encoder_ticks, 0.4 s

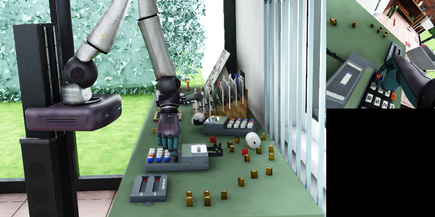R joints -12 37 0 129 115 -34 -27, 383 -21 55, -2 12 -99, 18 -98 -12, 10, tips 15 28 124, 16 61 125, 7 45 63, -10 43 56, -22 42 51. Torso joints 718. Base. Camera 708 -1361 501, -25 95 -21, 97 25 -5
1910,2468,2048,3511,3355,1666,1741,10,15,28,124,16,61,125,7,45,63,-10,43,56,-22,42,51,718,0,0,2048

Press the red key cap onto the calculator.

1850,2468,2045,3506,3355,1584,1788,11,15,29,125,15,64,125,7,43,67,-10,42,60,-21,38,54,718,0,0,2048
